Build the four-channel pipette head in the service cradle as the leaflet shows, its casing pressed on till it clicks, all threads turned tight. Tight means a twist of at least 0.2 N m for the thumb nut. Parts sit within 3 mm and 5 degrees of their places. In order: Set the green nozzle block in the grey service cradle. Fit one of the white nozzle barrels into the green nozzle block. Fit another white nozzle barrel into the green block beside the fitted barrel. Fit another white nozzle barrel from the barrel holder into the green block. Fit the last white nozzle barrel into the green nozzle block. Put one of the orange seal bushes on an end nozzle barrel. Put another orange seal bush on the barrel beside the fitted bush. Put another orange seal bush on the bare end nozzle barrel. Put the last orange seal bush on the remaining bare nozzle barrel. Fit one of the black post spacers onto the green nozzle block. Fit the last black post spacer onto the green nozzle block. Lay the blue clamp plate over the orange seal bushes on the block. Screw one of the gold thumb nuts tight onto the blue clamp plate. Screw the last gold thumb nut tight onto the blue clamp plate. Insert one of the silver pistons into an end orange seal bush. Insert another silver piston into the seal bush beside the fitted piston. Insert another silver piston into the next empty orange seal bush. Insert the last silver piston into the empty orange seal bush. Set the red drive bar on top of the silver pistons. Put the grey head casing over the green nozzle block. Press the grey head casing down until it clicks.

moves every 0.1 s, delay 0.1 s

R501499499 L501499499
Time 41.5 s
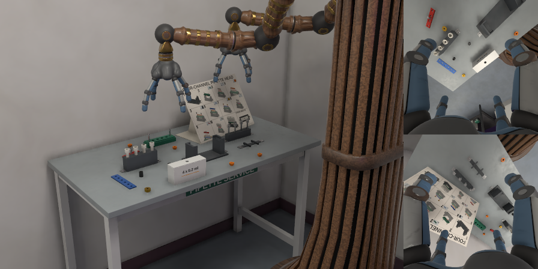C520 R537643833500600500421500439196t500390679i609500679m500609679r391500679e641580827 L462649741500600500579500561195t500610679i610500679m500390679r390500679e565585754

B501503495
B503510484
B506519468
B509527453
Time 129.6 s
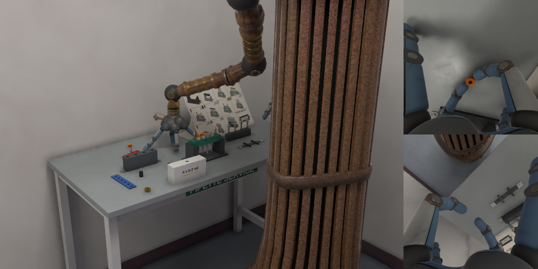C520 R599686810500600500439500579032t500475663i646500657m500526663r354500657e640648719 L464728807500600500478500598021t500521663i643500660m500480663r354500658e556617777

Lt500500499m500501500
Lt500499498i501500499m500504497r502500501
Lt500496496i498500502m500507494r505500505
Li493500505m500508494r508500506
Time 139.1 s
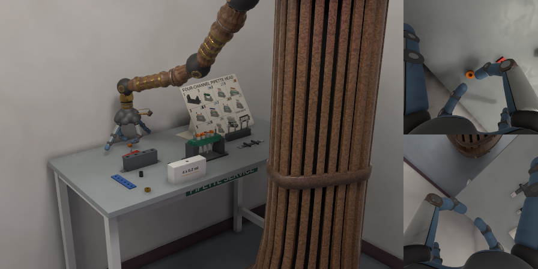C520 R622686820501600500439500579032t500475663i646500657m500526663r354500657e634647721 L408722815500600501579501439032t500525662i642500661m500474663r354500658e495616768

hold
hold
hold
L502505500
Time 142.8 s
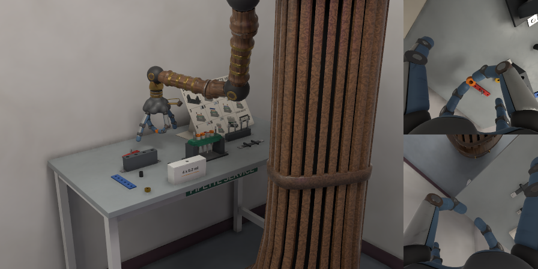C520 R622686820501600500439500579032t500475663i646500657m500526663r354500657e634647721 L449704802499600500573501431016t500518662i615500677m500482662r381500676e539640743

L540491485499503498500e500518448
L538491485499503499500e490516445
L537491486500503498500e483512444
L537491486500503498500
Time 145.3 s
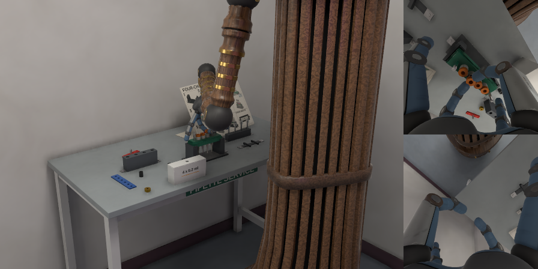C520 R622686820501600500439500579032t500475663i646500657m500526663r354500657e635647722 L504698782500600500561500421016t500518662i615500677m500482662r381500676e513645680

L501505499
L501504499
hold
L501499499t500497499m500508495r501500500
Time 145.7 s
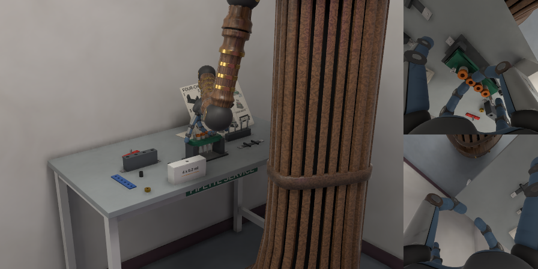C520 R623686820501600500439500579032t500475663i646500657m500526663r354500657e635647722 L504700782500600500561500421015t500517661i615500677m500482662r381500676e512645680

hold
hold
Lr502500501
hold
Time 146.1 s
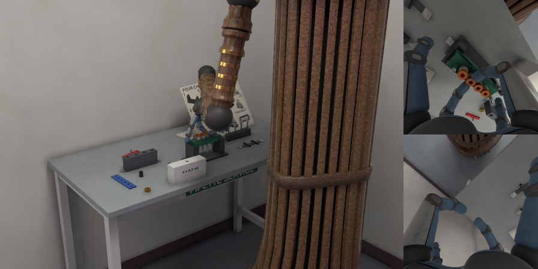C520 R622686820501600500439500579032t500475663i646500657m500526663r354500657e635647722 L504700782500600500561500421016t500517661i615500677m499482662r383500676e512645680

hold
L500500499m500507496r501500500
Lt500499499m500503498
Lt500501500m501500500r499500500
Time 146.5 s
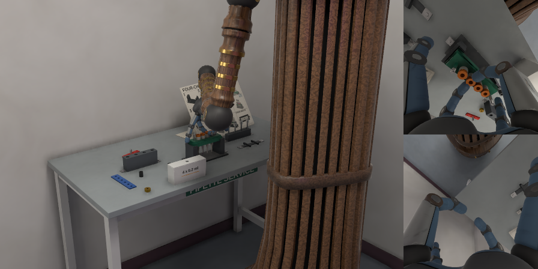C520 R622686820501600500439500579032t500475663i646500657m500526663r354500657e635647722 L504700782500600500561500421016t500517661i615500677m499482662r385500677e512645680

Lm500499500
Lt500502500m500498500
L501498499t500503500m500498499
L500488499500502500500t500504500i502500499m500496499r498500499
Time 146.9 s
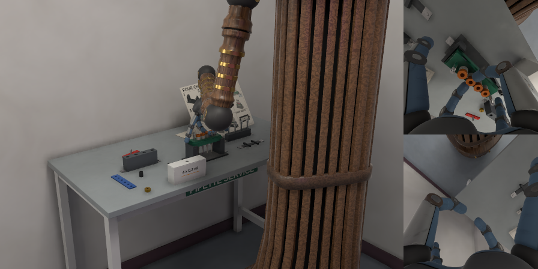C520 R622686820501600500439500579032t500475663i646500657m500526663r354500657e635647722 L504700782500600500561500421020t500519661i615500677m499480663r383500677e512645680

L498477497500505500500i507500497r493500496
L493474494500513500500t500503501i518500490m500497501r485500491
L488477490500521500500i520500488r479500487
L483482486500528500500i519500488e480493491
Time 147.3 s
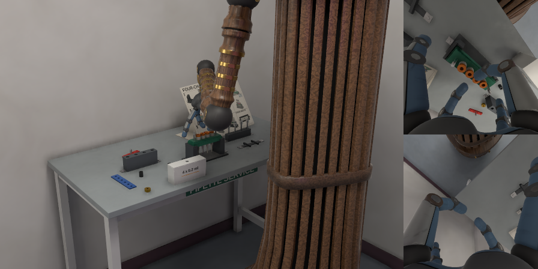C520 R623686820501600500439500579032t500475663i646500657m500526663r354500657e635647722 L502691781501600500549500413027t500523662i627500671m499476662r373500672e511644679

L479486483500533500500t500501501i514500490r487500490
L478487483500535500500r493500494
L479487483500535501500i505500496
L480486484500535501500r495500496e464482484
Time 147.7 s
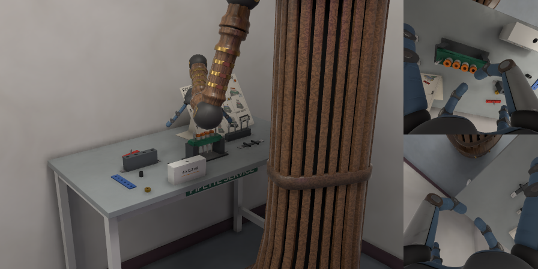C520 R622686820501600500439500579032t500475663i646500657m500526663r354500657e635647722 L492685774501600500502500400029t500524663i643500660m499476663r359500662e498639672

L479486483500535500500r495500496e461478483
L479487483500535500500e461475482
L479487483500535500500e461472482
L479487483500535500500
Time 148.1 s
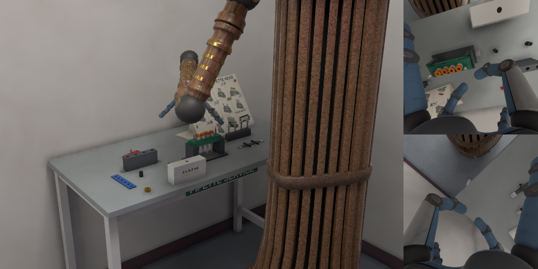C520 R622686820501600500439500579032t500475663i646500657m500526663r354500657e635647722 L483679767500600500450500413029t500524663i646500658m499476663r355500659e481628664

L479487483500535500500r498500498
L479488483500535500500
L480491483500535500500
L479497483500534500500
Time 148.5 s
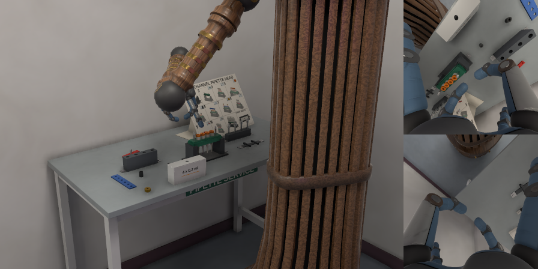C520 R622686820501600500439500579032t500475663i646500657m500526663r354500657e635647722 L473674760499600500412499452029t500524663i646500658m499476663r356500659e465612656

L479503483500534499500r497500497e484472483
L482512485500531499500e502491484
L485522487500526500500e513505487
L490536491500518501500e513508492
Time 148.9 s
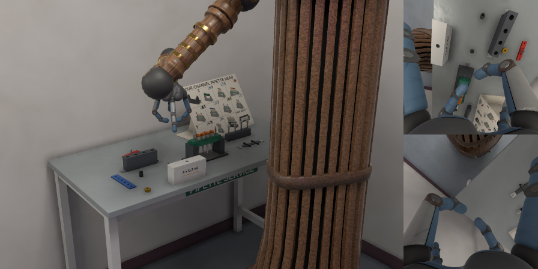C520 R622686820501600500439500579032t500475663i646500657m500526663r354500657e635647722 L464678754500600499400500499029t500524663i646500658m499476663r356500660e464606649

L494546494500511501500e508507498
L498551497
L501552499501501500500
L502551499
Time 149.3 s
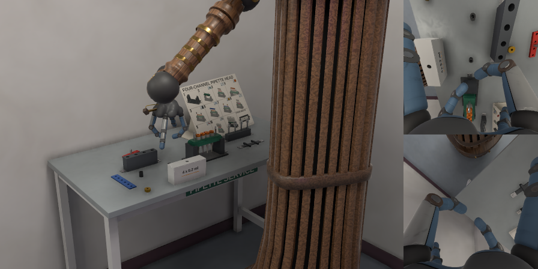C520 R622686820501600500439500579032t500475663i646500657m500526663r354500657e635647722 L461699752500600499401500513029t500524663i646500658m499476663r356500660e467610650

L501547498
L501538499
L501527499
L502514499
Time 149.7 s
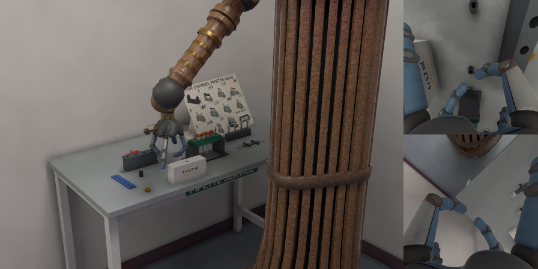C520 R622686820501600500439500579032t500475663i646500657m500526663r354500657e635647722 L461718752501600500401501513029t500524663i646500658m499476663r356500660e470615654

hold
hold
hold
hold
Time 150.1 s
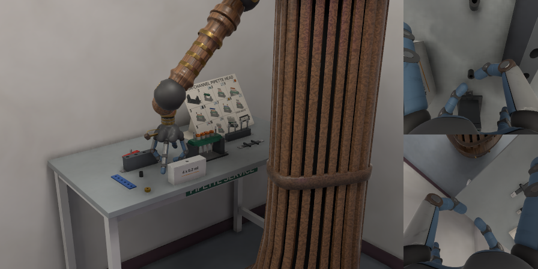C520 R622686820501600500439500579032t500475663i646500657m500526663r354500657e635647722 L461720751500600500401500513029t500524663i646500658m499476663r356500660e471616653

L500507500
L500514500500500501500
L501517500
L502515500
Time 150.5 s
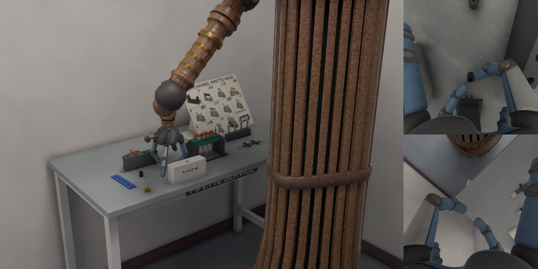C520 R622686820501600500439500579032t500475663i646500657m500526663r354500657e635647722 L461725752500600500401500513029t500524663i646500658m499476663r356500660e472617655

L502508500
hold
hold
hold
L501499499t500497500m501503500r498500498
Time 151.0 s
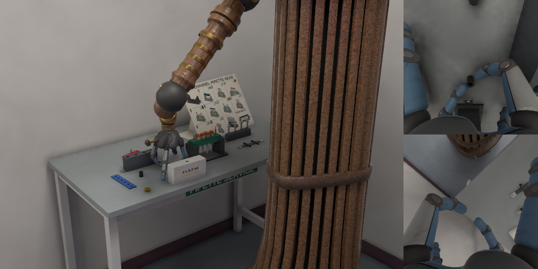C520 R622686820501600500439500579032t500475663i646500657m500526663r354500657e635647722 L461728752499600500401500513029t500524663i646500658m500476663r356500660e472618656

Lt500495500m501505500
Lt500495500m500505500
Lt500495500m500505500r497500497
Lt500495500m500505500
Lt500495500m500505500
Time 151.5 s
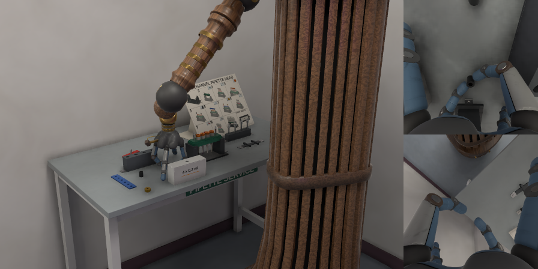C520 R622686820501600500439500579032t500475663i646500657m500526663r354500657e635647722 L461728752499600500401499513017t500518663i646500658m500482663r358500661e472618656

Lt500500499m500501499
Lt500498497i499500501m500504496r497500498
Lt500496496i495500504m500508494r501500501
Lt500494496i492500507m500510493r506500505
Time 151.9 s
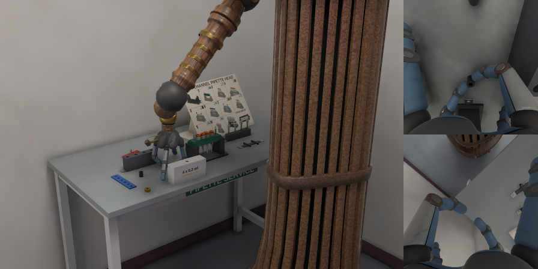C520 R622686820501600500439500579032t500475663i646500657m500526663r354500657e635647722 L461728752499600500401499513013t500516662i645500658m500483662r357500660e472618656

Li492500506m500509494r508500506
Li492500506r509500507
L501497499i492500506r507500505
L501487499i492500505r508500505
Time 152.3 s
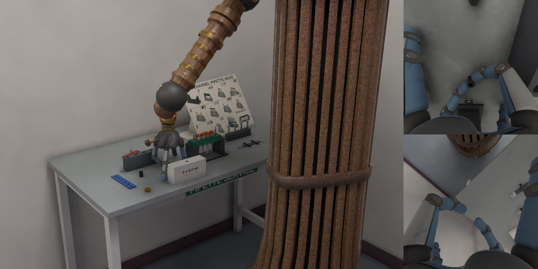C520 R622686820501600500439500579032t500475663i646500657m500526663r354500657e635647722 L461728752499600500401499513012t500516662i635500666m500485662r365500667e472618656

L501476499i492500505
L501463500i493500504r506500504
L502454500i492500504r507500504
L503449501500498500500
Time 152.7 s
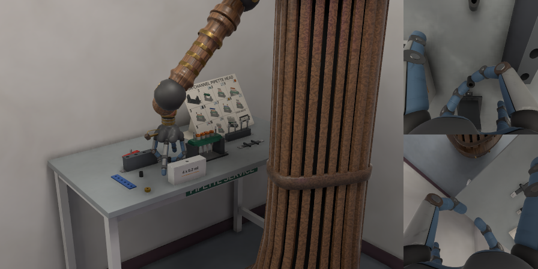C520 R622686820501600500439500579032t500475663i646500657m500526663r354500657e635647722 L461715752499600500401499513012t500516662i626500672m500485662r373500672e469613652

L506448503500495500500i494500503m501508495r503500501
L511449507499489500500i494500503r502500501
L516452511499483499500r503500501
L523459516500476499500
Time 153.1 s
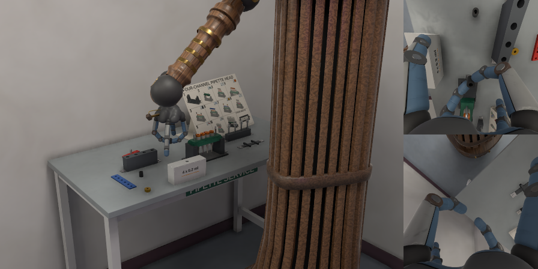C520 R622686820501600500439500579032t500475663i646500657m500526663r354500657e635647722 L464693754499600500400499501012t500516662i618500676m500484662r379500675e470613651

L529468520500470500500
L532478522500467500500i499500500r504500501
L533487523500466500500e525531530
L533494523499466500500e509519529
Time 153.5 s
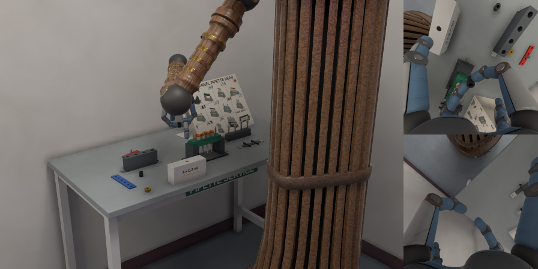C520 R622686820501600500439500579032t500475663i646500657m500526663r354500657e635647722 L476681762499600501410500457012t500516662i616500677m500484662r383500676e480626660

L532499523500466500500e496509528
L531503522500466500500e492505526
L532506521500466500500e504511526
L532507521500466500500e525522526
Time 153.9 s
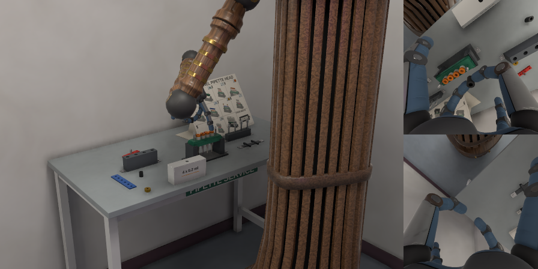C520 R622686820501600500439500579032t500475663i646500657m500526663r354500657e635647722 L490681772499600499443499418012t500516662i616500677m500484662r385500677e480630672

L533507522501466500500e540528526
L533507522501466500500e544526525
L532507522501467500500e543522525
L529507520500469500500e539518523
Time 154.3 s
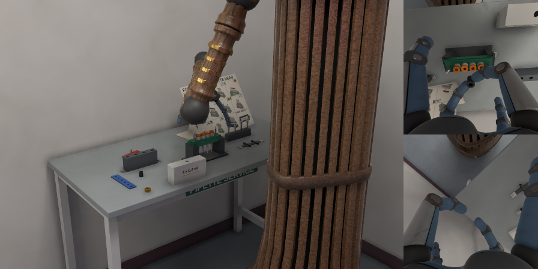C520 R623686820501600500439500579032t500475663i646500657m500526663r354500657e635647722 L503685782500600500491500400012t500516662i616500677m500484662r385500677e498641683

L526507517500472500500
L519509512500480501500
L512510507500488501500
L506507503501495500500
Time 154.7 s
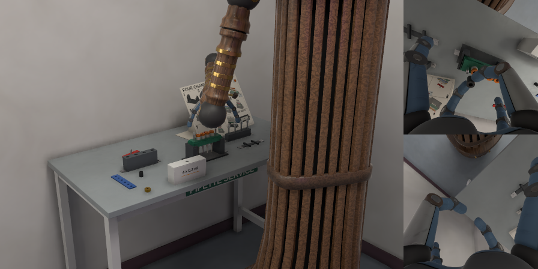C520 R623686820501600500439500579032t500475663i646500657m500526663r354500657e635647722 L513689789499600499528499404012t500516662i616500677m500484662r385500677e509645689

hold
hold
hold
L501499499500500500500
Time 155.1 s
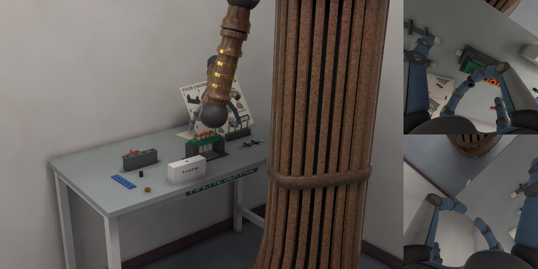C520 R622686820501600500439500579032t500475663i646500657m500526663r354500657e635647722 L514690789499600500530500405012t500516662i616500677m500484662r385500677e509645689

hold
hold
L501500499
L500502499
L500503499
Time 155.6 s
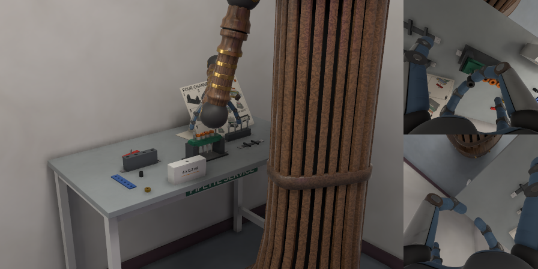C520 R623686820501600500439500579032t500475663i646500657m500526663r354500657e635647722 L514691789499600500530500405012t500516662i616500677m500484662r385500677e509645689

L501504500
L501505500
L501505499
L501505498
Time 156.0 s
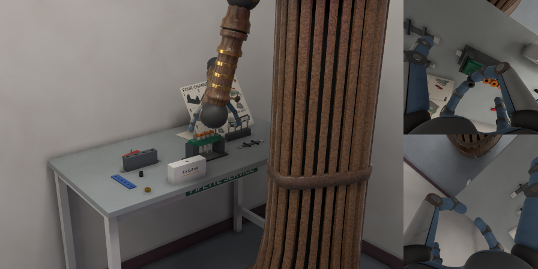C520 R622686820501600500439500579032t500475663i646500657m500526663r354500657e635647722 L514693790499600500530500405012t500516662i616500677m500484662r385500677e509645688

L501505499
hold
hold
hold
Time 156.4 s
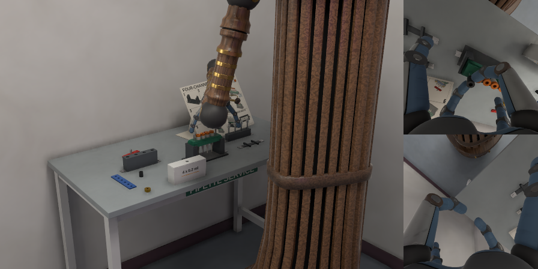C520 R622686820501600500439500579032t500475663i646500657m500526663r354500657e635647722 L514695790499600500530500405012t500516662i616500677m500484662r385500677e509645688

L500508499
L500517499
L501518499e495499498
L501514499
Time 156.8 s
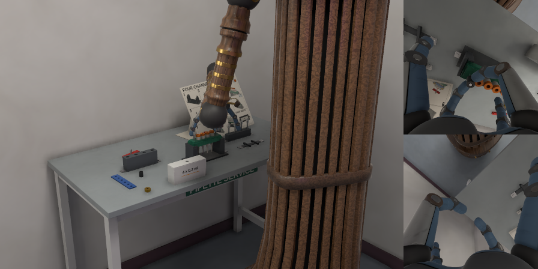C520 R623686820501600500439500579032t500475663i646500657m500526663r354500657e635647722 L513700789499600499530500405012t500516662i616500677m500484662r385500677e507645687

L501508499
hold
hold
hold
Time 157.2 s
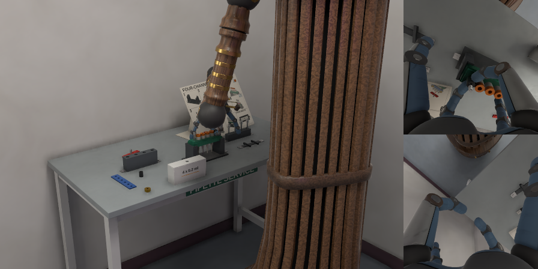C520 R622686820501600500439500579032t500475663i646500657m500526663r354500657e635647722 L514703789499600500530500405012t500516662i616500677m500484662r385500677e507644687

Lm500506496
Lt500498499m500502499
L501499500500499500500t500501500m500499500
Lt500502500m500499500
Lt500502500m500498500
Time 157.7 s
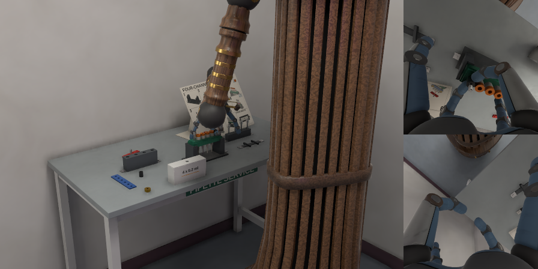C520 R622686820501600500439500579032t500475663i646500657m500526663r354500657e635647722 L514702790500600500531500405014t500517662i616500677m500483662r385500677e507645687

L501498499t500502500
L501487499t500506500i507500497m500494500r493500497
L500474498i518500490r481500490
L494465497500497501500i520500488m500495500r482500490
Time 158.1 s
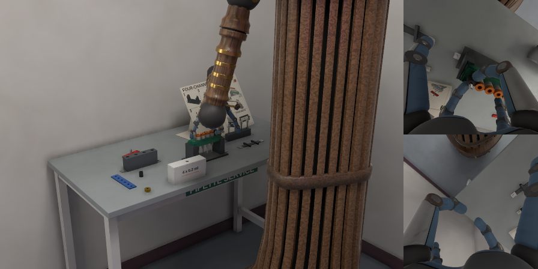C520 R622686820501600500439500579032t500475663i646500657m500526663r354500657e635647722 L513699790500600500531500405022t500521662i619500675m500479662r381500675e508645687

L487462495501492501500i519500488r484500490
L474472490501484502500t500501501i514500490r487500491e501499497
L462487485501476503500i509500493r489500492e498498490
L453500483502472503500r493500494e499498484
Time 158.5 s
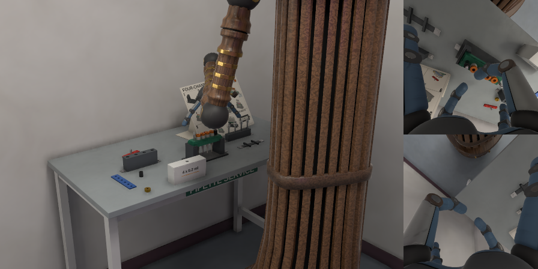C520 R623686820501600500439500579032t500475663i646500657m500526663r354500657e635647722 L505686787497600501547502412029t500524663i643500661m500476662r359500662e508645685

L450506482503470503500i504500497r497500497e502498482
L450508482504469503500r498500498e504498483
L450509482504469503500i502500498r495500496e506498486
L450509482504470503500e508500490
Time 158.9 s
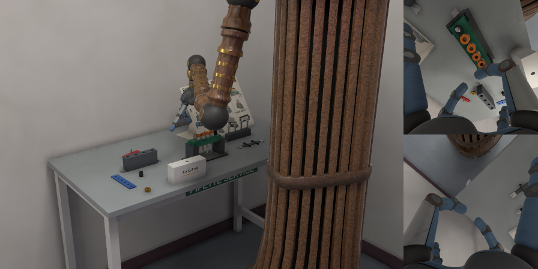C520 R622686820501600500439500579032t500475663i646500657m500526663r354500657e635647722 L483688780493600504581508442029t500524663i645500658m500476662r357500661e510644678

L450509482505470503500r498500498e510501494
L451509482505470502500e511502498
L451508482506470502500e512503503
L450508482506469502500e512504508
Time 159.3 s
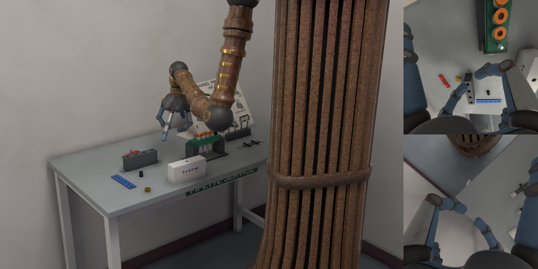C520 R622686820501600500439500579032t500475663i646500657m500526663r354500657e635647722 L460693772489599506598512485029t500524663i646500657m500476662r354500658e515645677

L450508482506469503500
L451508483507470502500
L451508483507471502500
L455507485506474502500e511505531
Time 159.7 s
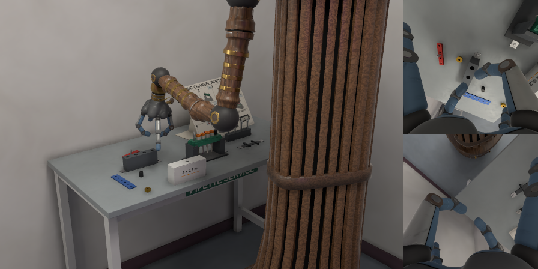C520 R622686820501600500439500579032t500475663i646500657m500526663r354500657e635647722 L438697765484598509594512532029t500524663i646500658m500476662r355500658e521647687

L460506487506476502500e510504537
L465505488506478502500e514503548
L469505489505481502500
L470504490504482502500
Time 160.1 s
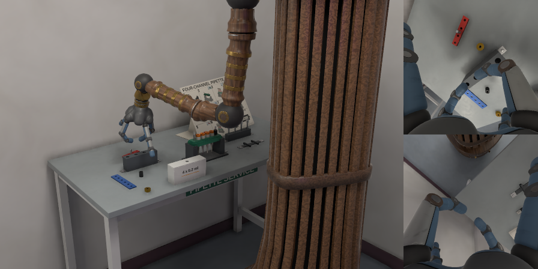C520 R622686820501600500439500579032t500475663i646500657m500526663r354500657e635647722 L420700759480597512576508564029t500524663i646500658m500476662r355500658e527648708

L471504490504482501500
L468507489505481501500
L466512489506480501500
L476516492504485501500
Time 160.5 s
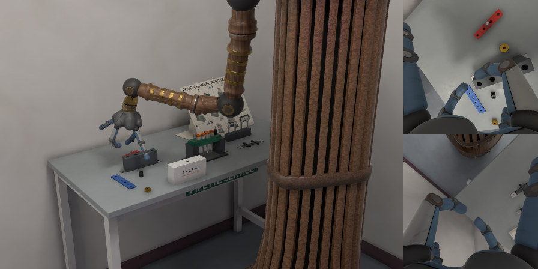C520 R622686820501600500439500579032t500475663i646500657m500526663r354500657e634647721 L406704755477596513555502583029t500524663i646500658m500476662r355500658e524644731

L489519496501493502500
L497513499500498502500
hold
hold
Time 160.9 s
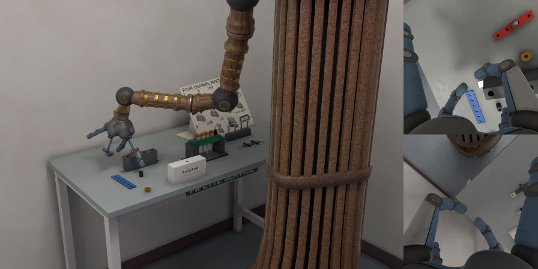C520 R622686820501600500439500579032t500475663i646500657m500526663r354500657e634647721 L400711753474596514546500589029t500524663i646500658m500476662r355500658e522643733

hold
hold
L502509500
L502519500
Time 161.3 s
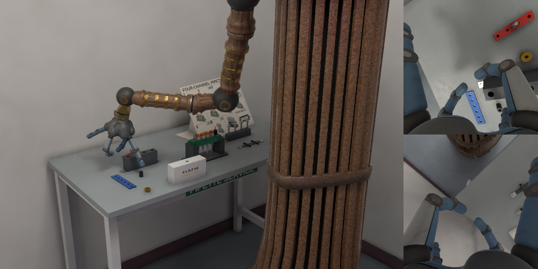C520 R622686820501600500439500579032t500475663i646500657m500526663r354500657e635647721 L400711753474596513546500589029t500524663i646500658m500476662r355500658e523643732

L502519498
L502513495
L501506490
L499501486
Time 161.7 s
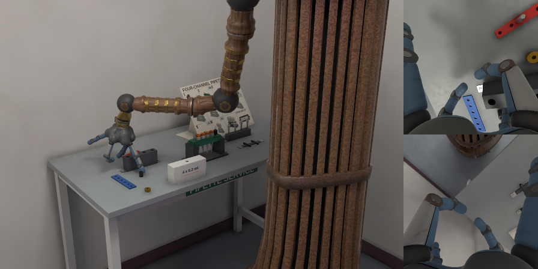C520 R622686820501600500439500579032t500475663i646500657m500526663r354500657e635647721 L401719752474596513546500589029t500524663i646500658m500476662r355500658e523644730

L498498483
L499497484
L500494488
L501490493
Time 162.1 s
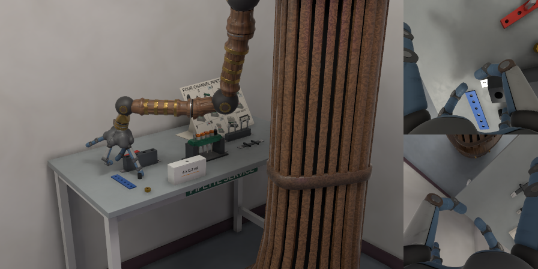C520 R622686820501600500439500579032t500475663i646500657m500526663r354500657e635647721 L400718746474596513546500589029t500524663i646500658m500476662r355500658e522645728

L501484497
L501481501
L501487502
L501495500
